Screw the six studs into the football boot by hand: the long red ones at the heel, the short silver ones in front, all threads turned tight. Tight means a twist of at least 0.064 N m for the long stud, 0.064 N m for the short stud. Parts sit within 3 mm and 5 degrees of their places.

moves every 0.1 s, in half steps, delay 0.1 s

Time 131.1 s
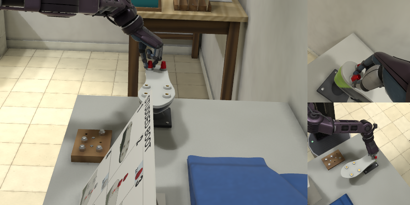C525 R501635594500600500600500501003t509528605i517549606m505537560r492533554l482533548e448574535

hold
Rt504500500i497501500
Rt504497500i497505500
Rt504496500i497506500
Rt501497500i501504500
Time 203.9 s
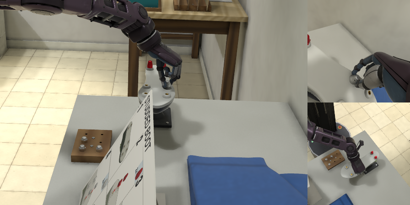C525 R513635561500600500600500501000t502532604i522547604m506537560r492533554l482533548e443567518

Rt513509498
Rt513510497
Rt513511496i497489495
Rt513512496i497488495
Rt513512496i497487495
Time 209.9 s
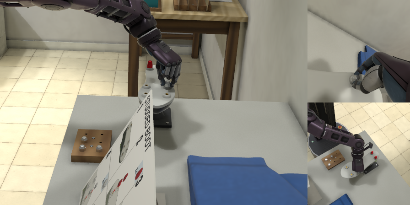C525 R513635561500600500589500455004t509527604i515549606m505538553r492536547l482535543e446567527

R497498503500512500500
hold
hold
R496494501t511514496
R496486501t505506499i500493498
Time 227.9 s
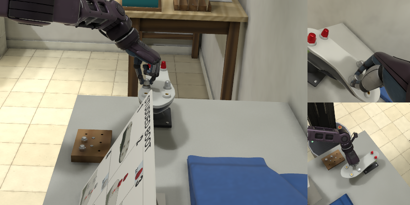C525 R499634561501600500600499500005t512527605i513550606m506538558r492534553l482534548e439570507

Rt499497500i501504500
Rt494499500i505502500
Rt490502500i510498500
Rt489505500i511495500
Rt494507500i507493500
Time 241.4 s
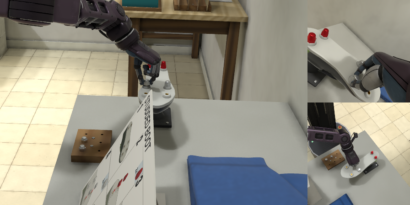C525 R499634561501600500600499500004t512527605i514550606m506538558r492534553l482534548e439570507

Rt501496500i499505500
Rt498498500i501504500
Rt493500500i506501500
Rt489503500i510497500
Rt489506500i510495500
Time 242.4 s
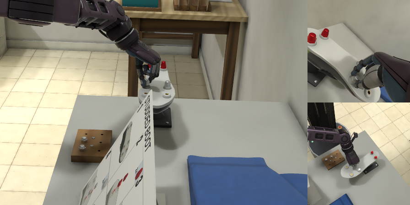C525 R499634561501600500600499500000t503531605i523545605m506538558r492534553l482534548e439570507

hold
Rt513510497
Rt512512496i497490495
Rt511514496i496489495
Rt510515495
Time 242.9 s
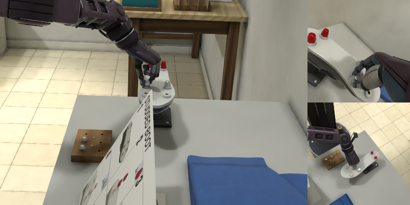C525 R499634561501600500600499500001t507528605i520547605m506538558r492534553l482534548e439570507

hold
Rt509516494
Ri499486495
Rt504498500i497503500
Rt503496500i497506500
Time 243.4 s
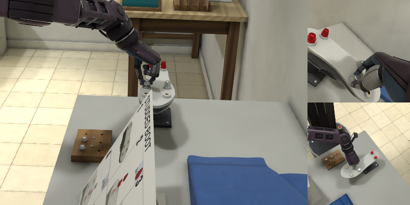C525 R499634561501600500600499500004t511527605i515549606m506538558r492534553l482534548e439570507

Rt500496500i500505500
Rt495498500i504503500
Rt490502500i509499500
Rt488505500i511495500
Rt492507499i508494499
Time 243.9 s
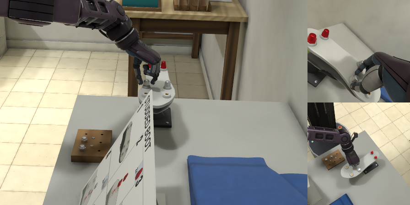C525 R499634561501600500600499500010t509523605i517554606m506538558r492534553l482534548e439570507

Rt500509499i501492499
Rt508512498i495488497
Rt512514497i493486495
Rt513509499i495491497
R499500503t512509498
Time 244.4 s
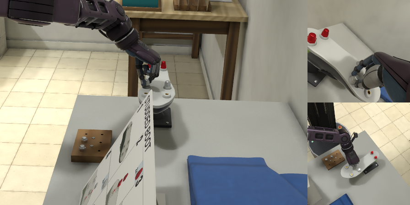C525 R499634561501600500600499500000t503531605i522546605m506538558r492534553l482534548e439570507

Rt512510498i497491496
Rt511512496i497489495
hold
Rt511514495i497488495
Rt510515495
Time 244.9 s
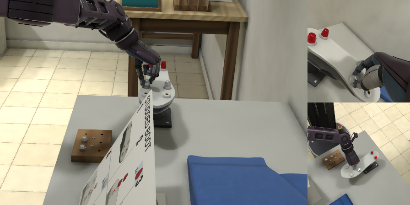C525 R499634561501600500600499500002t507528605i519548606m506538558r492534553l482534548e439570507

Ri497487494
Rt509516494
Rt504499500i497502500
Rt503497499i500505500
Rt502496499
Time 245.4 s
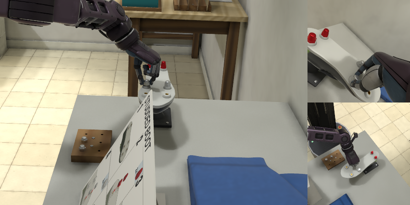C525 R499634561501600500600499500005t512527605i513550605m506538558r492534553l482534548e439570507

Rt498498500i503503500
Rt492500500i507500500
Rt488504500i510497500
Rt489506500i509495500
Rt496508500i504493500
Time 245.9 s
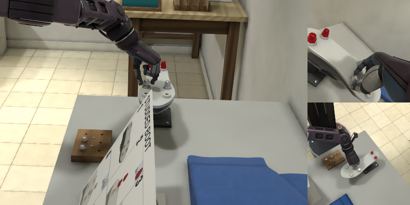C525 R499634561501600500600499500009t507524605i520553606m506538558r492534553l482534548e439570507

Rt505511499i497489498
Rt511514497i493486495
Rt514509498i495490496
hold
Rt512510498i497491496
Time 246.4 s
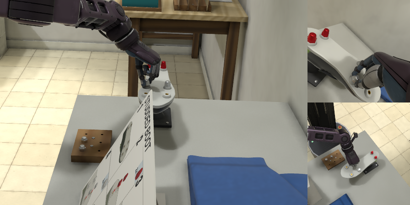C525 R499634561501600500600499500000t504531605i521546605m506538558r492534553l482534548e439570507

Rt511511497i496490496
Rt511512496i496489495
Rt511513495i496488494
Rt510515495
hold
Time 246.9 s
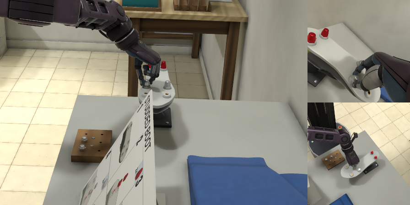C525 R500634561501600500600499500002t508528605i518548606m506538558r492534553l482534548e439570507

Rt508517494i500487495
Rt503501499i498501500
Rt503498499i498504500
Rt503496500i498505500
Rt500497500i500504500
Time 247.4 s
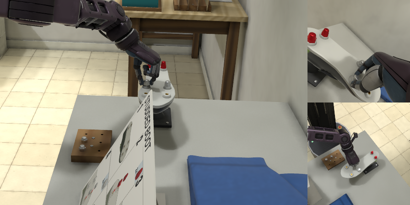C525 R499634561501600500600499500006t512526605i514551606m506538558r492534553l482534548e439570507

Rt494499500i505502500
Rt490502500i510498500
Rt489505500i511495500
Rt494507500i507493500
Rt501510499i499491498
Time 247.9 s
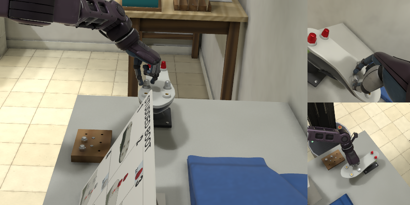C525 R499634561501600500600499500008t504525605i522553606m506538558r492534553l482534548e439570507

Rt508513498i494487496
Rt511514497i493486495
Rt513509499i496491497
Rt512509498
Rt512511497i496490496
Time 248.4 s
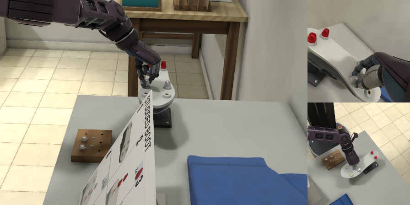C525 R499634561501600500600499500000t504530605i521546605m506538558r492534553l482534548e439570507

Rt511512496i496489495
Rt511513495
Rt510515495i497488495
Rt509516494i497487494
hold
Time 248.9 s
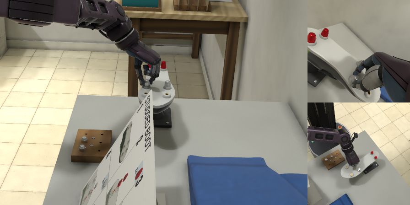C525 R500634561501600500600499500003t509527605i518548606m506538558r492534553l482534548e439570507

Rt507517494i500486495
Rt502499499i500502500
Rt501496500i500505500
Rt500496500i500505500
Rt496498500i504503500
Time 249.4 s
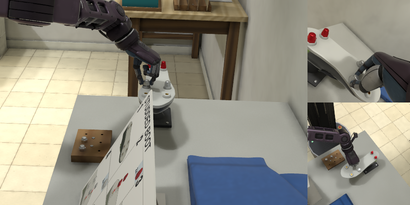C525 R499634561501600500600499500007t514525605i513552606m506538558r492534553l482534548e439570507

Rt491501500i508500500
Rt488504500i511496500
Rt490506500i508494500
Rt498508499i503492499
Rt506512498i496489497
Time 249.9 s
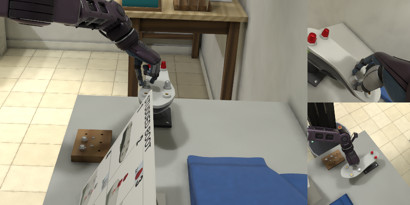C525 R499634561501600500600499500006t503526605i524551606m506538558r492534553l482534548e439570507

Rt511514497i493486495
Rt513509499i495490497
Rt512509499
Rt512510498i496491496
Rt511511497i495490495
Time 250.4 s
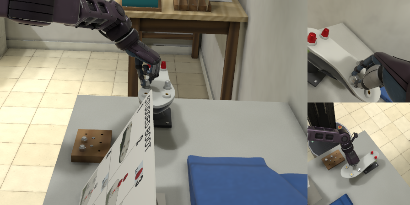C525 R499634561501600500600499500000t505530605i522546606m506538558r492534553l482534548e439570507

Rt511512495i495489494
Rt511514495
hold
Rt509516494i499487495
hold
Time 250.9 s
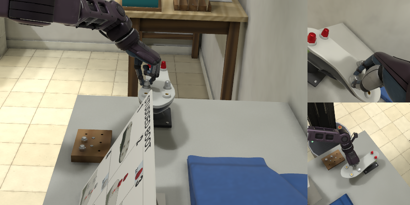C525 R500634561501600500600499500004t510527605i516549605m506538558r492534553l482534548e439570507

Rt503500499i497502500
Rt502497500i498504500
Rt501496500i498505500
Rt499498500i502504500
Rt493500500i506501500
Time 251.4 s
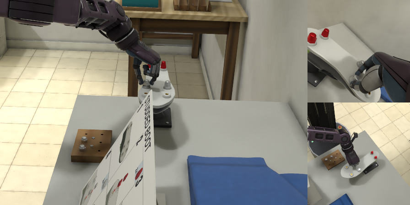C525 R499634561501600500600499500008t513524605i513553606m506538558r492534553l482534548e439570507

Rt489503500i510497500
Rt488505500i510495500
Rt495507499i506493499
Rt504511499i499490498
Rt511514498i494486496
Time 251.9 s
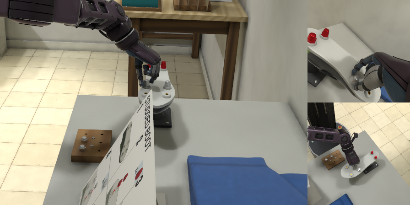C525 R499634561501600500600499500004t501527605i524550606m506538558r492534553l482534548e439570507

Rt511514497i493487495
Rt512509499i495491497
R499500503t512509498
Rt513510497i497491496
Rt512512496i496489495
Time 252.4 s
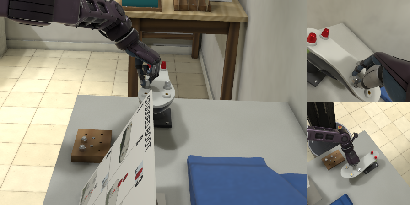C525 R499634561501600500600499500000t505530605i521547606m506538558r492534553l482534548e439570507

Rt511513495
Rt510514495i496488494
Rt509516494
hold
Ri501486495
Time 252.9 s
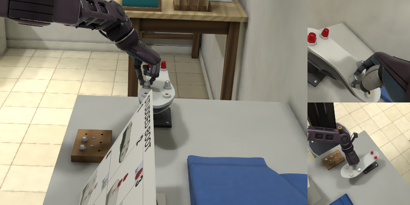C525 R499634561501600500600499500004t511527605i515549605m506538558r492534553l482534548e439570507

Rt502498499i499503500
Rt502496500i499505500
Rt500496500i500505500
Rt495498500i504503500
Rt490502500i509499500
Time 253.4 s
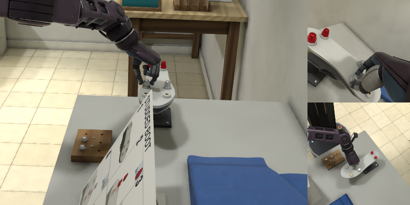C525 R499634561501600500600499500009t514524605i513554605m506538558r492534553l482534548e439570507

Rt488505500i511495500
Rt492507500i508494500
Rt500509500i501492499
Rt508512499i495488497
Rt512514497i493485495
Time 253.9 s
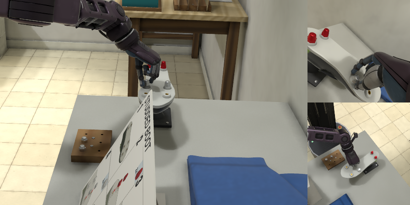C525 R499634561501600500600499500001t502529605i525549605m506538558r492534553l482534548e439570507

Rt513509498i495490496
hold
Rt512509497
Rt511512496i495490495
Rt511513496i495489495
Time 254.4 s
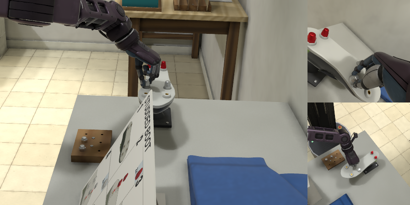C525 R499634561501600500600499500000t506529605i521546605m506538558r492534553l482534548e439570507

Rt511514495
hold
Rt508516494
Rt507517494i500486495
Rt502500500i497502500
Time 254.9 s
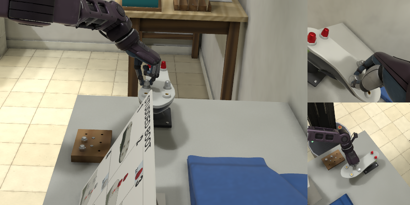C525 R499634561501600500600499500004t511527605i515549606m506538558r492534553l482534548e439570507

Rt502497500i497505500
Rt502496500i499505500
Rt498497499i503503499
Rt492500500i507500500
Rt489504500i511497500
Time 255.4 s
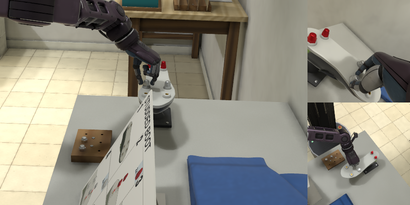C525 R499634561501600500600499500010t513523605i513554606m506538558r492534553l482534548e439570507

Rt490506500i510495500
Rt496508499i504493499
Rt505511499i497489498
Rt510514498i493486496
Rt513510499i494490497
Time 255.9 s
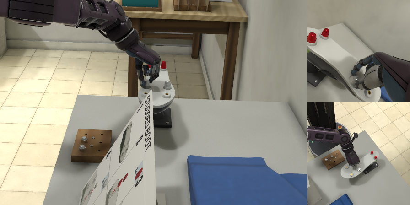C525 R499634561501600500600499500000t502530605i523547605m506538558r492534553l482534548e439570507

hold
Rt512510498
R499500503t511511496i497490495
Rt511513495i497489494
Rt510514495i497488494
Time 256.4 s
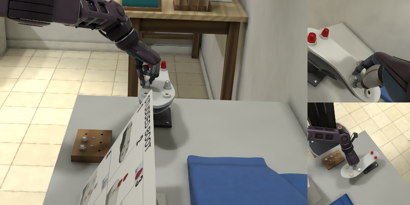C525 R499634561501600500600499500002t507528606i519548606m506538558r492534553l482534548e439570507

Rt509515495
Rt508516494i498487495
Rt508516494
Rt503500499i497501500
Rt502498499i499503500
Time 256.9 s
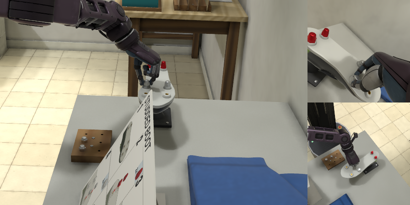C525 R499634561501600500600499500004t512527605i514550605m506538558r492534553l482534548e439571507

Rt501496500i499505500
Rt499497500i501504500
Rt495499500i506502500
Rt490503500i510498500
Rt489506500i511495500
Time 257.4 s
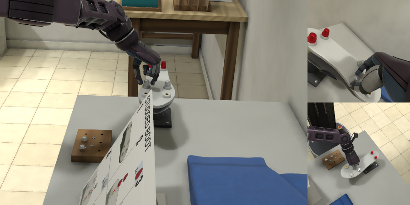C525 R499634562501600500600499500010t512523605i514555606m506538558r492534553l482534548e439571507

Rt493507500i506494500
Rt501509499i499491498
Rt509513498i494487496
Rt512514497i494486495
Rt513509499i496491497
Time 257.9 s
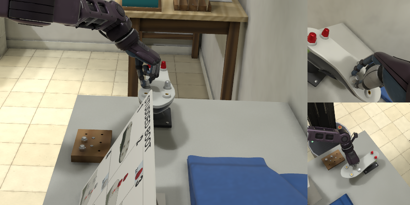C525 R499634561501600500600499500000t503531605i522546605m506538558r492534553l482534548e439571507

Rt512509498
Ri495490496
Rt511512496
Ri496489495
Rt511515495
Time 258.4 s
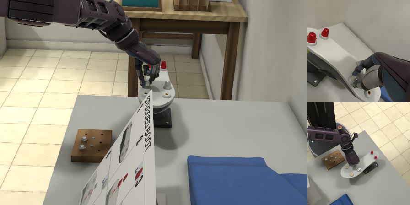C525 R499634561501600500600499500002t507528605i519547606m506538558r492534553l482534548e439570507

Ri497487494
Rt509516494
hold
Rt502499499i500502500
Rt501496499i499505500
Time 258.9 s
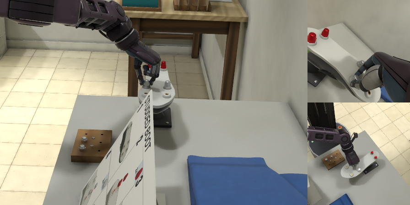C525 R499634561501600500600499500004t513527605i513550606m506538558r492534553l482534548e439570507

Ri500505500
Rt497498500i504503500
Rt491501500i508500500
Rt488504500i511496500
Rt491507500i509494500
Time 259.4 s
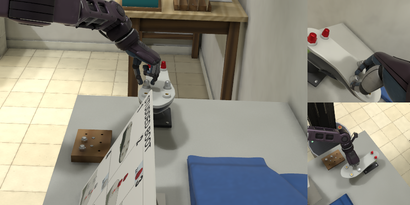C525 R499634562501600500600499500010t510523605i517554606m506538558r492534553l482534548e439571507

Rt498508500i503492499
Rt506512499i496489497
Rt511514498i493486495
Rt513510499i495490497
Rt512509498
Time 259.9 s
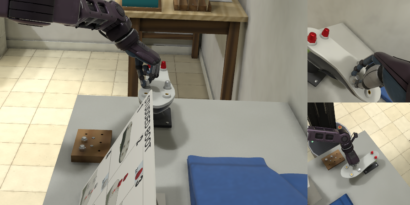C525 R499634561501600500600499500000t503531605i522545605m506538558r492534553l482534548e439571507

R499500503t512510497i495491496
Rt511511496i495490495
Rt511513496
Rt511514495i497488494
Rt510515495
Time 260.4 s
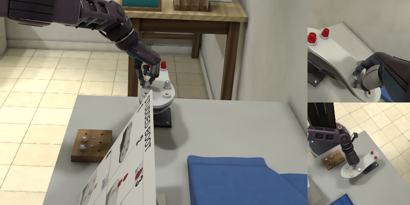C525 R499634561501600500600499500002t508528605i518548606m506538558r492534553l482534548e439571507

Rt509516494
Ri500486495
Rt503500499i498501500
Rt502497500i498504500
Rt502496500i498505500
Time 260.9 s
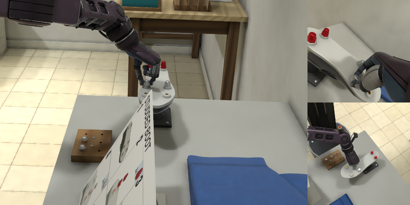C525 R499635561501600500600499500004t512527605i514550606m506538558r492534553l482534548e439571507

Rt498497500i501504500
Rt493500500i506501500
Rt489503500i511497500
Rt489506500i511495500
Rt495507499i505493499
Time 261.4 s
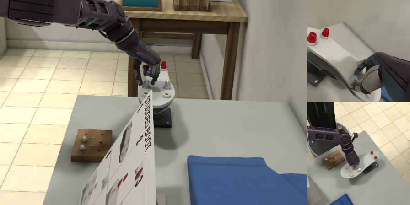C525 R499635561501600500600499500009t507524605i519554606m506538558r492534553l482534548e439571507

Rt503510499i498490498
Rt510513498i493486496
Rt512514497i494487495
Rt513509499i496491497
Rt512509498i496491496
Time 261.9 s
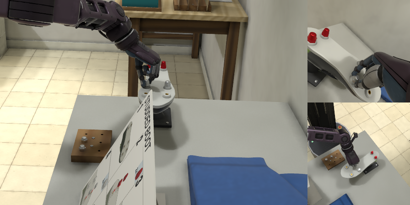C525 R499635561501600500600499500000t504531605i521546605m506538558r492534553l482534548e439571507

Rt512510497
Rt511512496i495489495
Rt511514495
hold
hold
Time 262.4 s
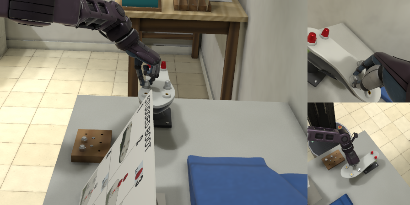C525 R499635561501600500600499500003t509527605i516549606m506538558r492534553l482534548e439571507

Rt507517494
hold
Rt502499499i498503499
Rt502496499i498506499
Rt501496500i499505500
